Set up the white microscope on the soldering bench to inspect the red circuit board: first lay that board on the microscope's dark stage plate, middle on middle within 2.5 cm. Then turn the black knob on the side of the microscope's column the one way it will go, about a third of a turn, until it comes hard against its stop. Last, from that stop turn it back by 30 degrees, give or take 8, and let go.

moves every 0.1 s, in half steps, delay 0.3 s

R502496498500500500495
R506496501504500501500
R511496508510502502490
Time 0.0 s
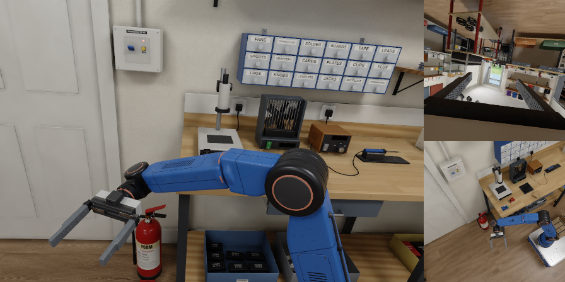C524 R427624355470512405596502470128

R519496517520506503500
R528496529532508505485
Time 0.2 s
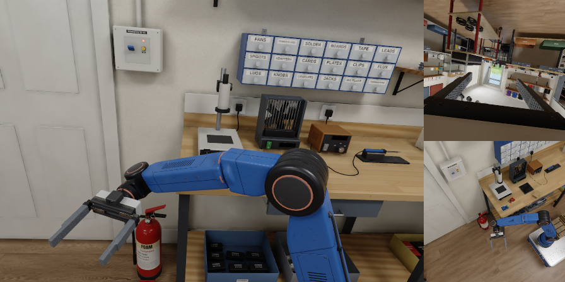C524 R427624355470512405596502470128

R541494543545510508500
R553492559557512509495
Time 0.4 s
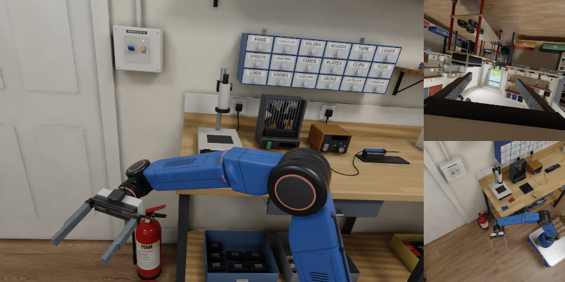C524 R429625357469518407595505469118

R566488570565512511500
R572486579569512509495
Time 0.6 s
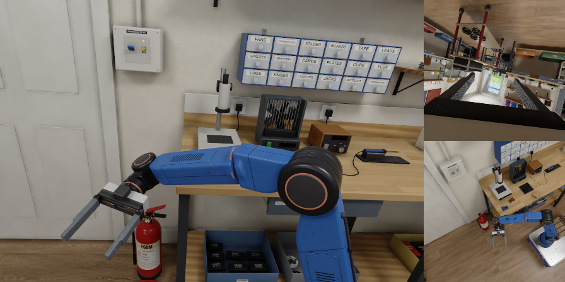C524 R432624361465531412594513467113

R581482586570510507500
R586478591570508506497
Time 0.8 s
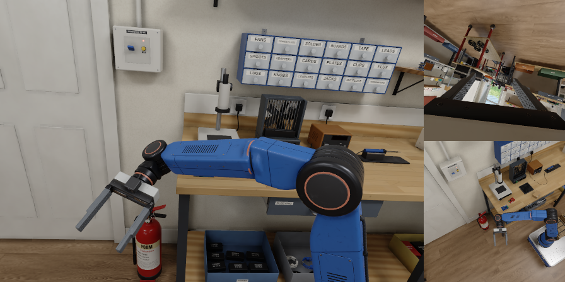C524 R439624368459548422591524467108

R590474594566504503500
R594468595565502501500
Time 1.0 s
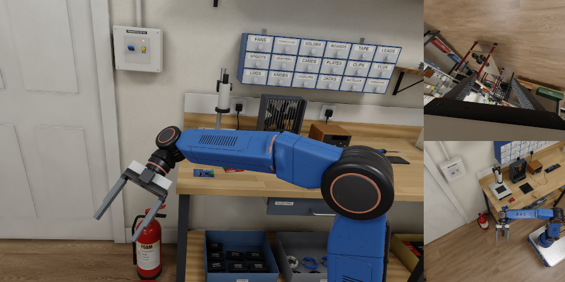C524 R447622377455563437589535471103

R597466597559502498500
R600464596555500497500
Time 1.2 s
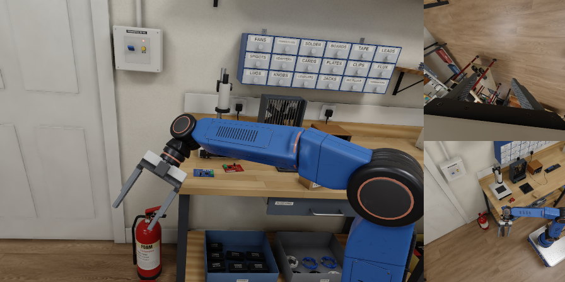C524 R456620387452575455588543478100

R598464595551500496500
R600464594547498496500
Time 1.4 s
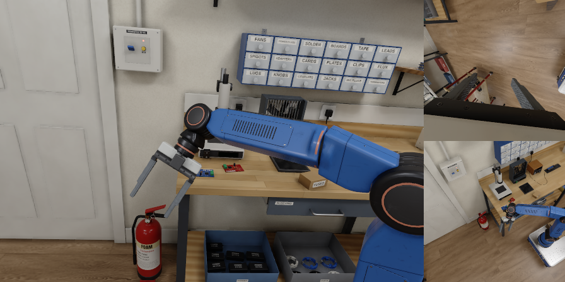C524 R466617397452583472588546487100

R600466594545498495500
R600468596546498493500
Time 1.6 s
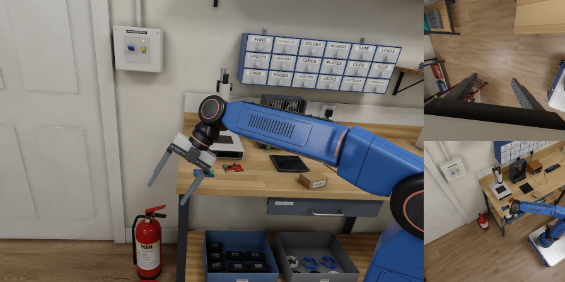C524 R475614407452587487588548496100

R599472598548500492500
R599476600550500490500
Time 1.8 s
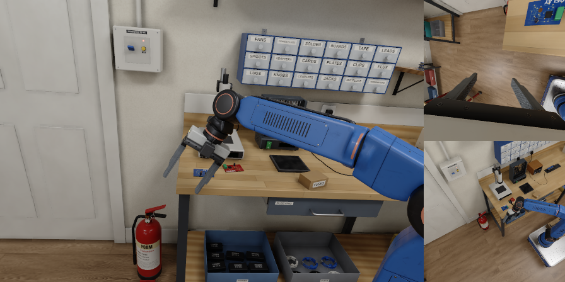C524 R483611415453588497588547502100

R599486601551500484500
R598496603550502478500
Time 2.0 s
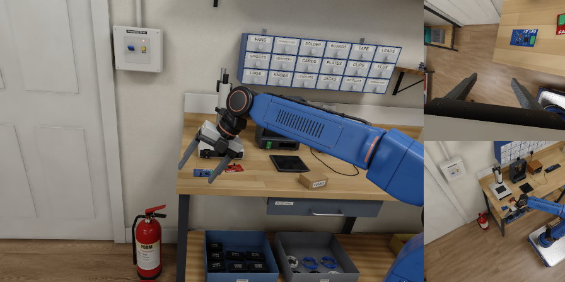C524 R493608425455588511589544510100

R593510602549504474500
R587522600545504473500
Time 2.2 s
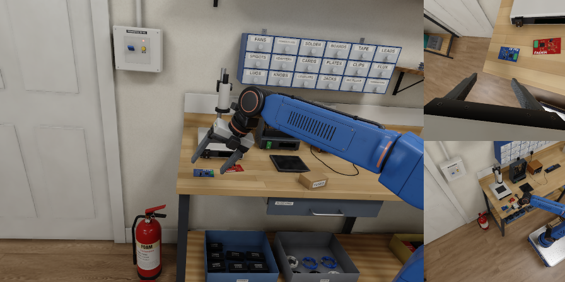C524 R503606436457587526590539518100

R573532587537504472500
R557536570527504474500
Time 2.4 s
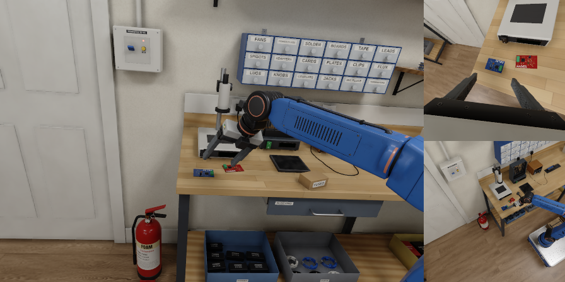C524 R515607449466583545594525524100

R538530551519504481500
R525522533512504488500
